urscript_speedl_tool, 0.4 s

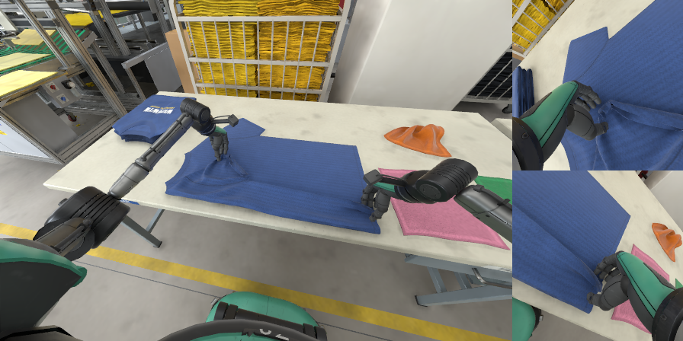R 318 457 241, -4 97 -23, 19 23 95, 39, tips 15 19 124, 21 73 125, 4 72 125, -13 72 122, -28 79 110. L -147 455 486, -4 97 -24, -18 -24 -95, 39, tips 15 -19 124, 21 -74 125, 4 -73 125, -13 -72 122, -28 -78 110. Base. Head 12 41. Camera 1286, -2 75 66, 100 3 0

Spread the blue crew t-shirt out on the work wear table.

speedl(in_tool([-0.001, 0.009, -0.002, -0.08, 0.00, 0.02]), a=5) # right
rq_move(142) # right
set_thumb([0.001, 0.003, 0.001]) # right
set_index([0.000, 0.000, 0.000]) # right
set_middle([0.000, 0.000, 0.000]) # right
set_ring([0.000, 0.005, -0.001]) # right
set_little([0.000, 0.000, 0.000]) # right
speedl(in_tool([-0.001, -0.010, -0.002, 0.07, 0.01, 0.00]), a=5) # left
rq_move(144) # left
set_thumb([0.000, -0.003, 0.001]) # left
set_index([0.001, 0.003, 0.000]) # left
set_middle([0.000, 0.000, 0.000]) # left
set_ring([0.000, -0.004, 0.000]) # left
set_little([0.000, 0.000, 0.000]) # left
set_base([0.000, 0.000, 0.000])
set_head([0.00, 0.00])
